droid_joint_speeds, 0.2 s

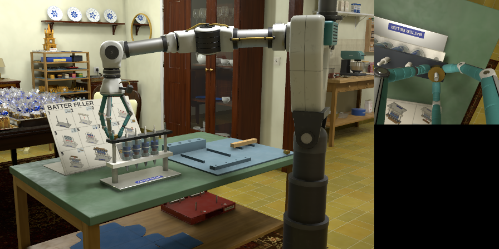R joints 90 -7 -105 33 -78 82 168, 657 125 188, 0 0 -100, 63 78 0, 24, tips 0 -19 199, 16 9 199, -16 9 199. Torso joints 461. Base. Camera -200 1322 507, 42 -89 -19, -90 -43 0

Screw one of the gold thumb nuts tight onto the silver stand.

[0.00, 0.01, 0.00, 0.01, 0.00, 0.00, 0.01, 0.95, 0.000, 0.000, 0.000, 0.000, 0.000, 0.000, 0.000, 0.000, 0.000, 0.000, 0.000, 0.000, 0.00]
